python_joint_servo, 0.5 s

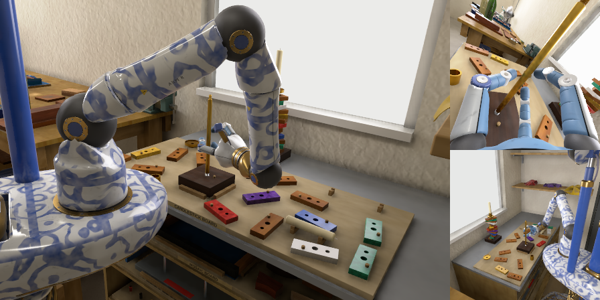R joints 34 52 17 119 62 84 -78, 406 126 164, -5 100 0, 100 5 6, 34, tips 0 -24 147, 23 13 147, -21 12 146. Torso joints 576. Base. Camera -49 -721 499, 48 80 -36, 87 -49 5
arm.servo_j([0.592, 0.904, 0.291, 2.075, 1.076, 1.458, -1.365])
arm.gripper.move(0.034)
arm.move_thumb(0.000, -0.024, 0.147)
arm.move_index(0.023, 0.013, 0.147)
arm.move_middle(-0.021, 0.012, 0.146)
torso.move(0.576)
base.move(0.000, 0.000, 0.000)

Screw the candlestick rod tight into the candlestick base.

arm.servo_j([0.626, 0.902, 0.267, 2.039, 1.031, 1.503, -1.339])
arm.gripper.move(0.033)
arm.move_thumb(0.000, -0.024, 0.146)
arm.move_index(0.022, 0.013, 0.147)
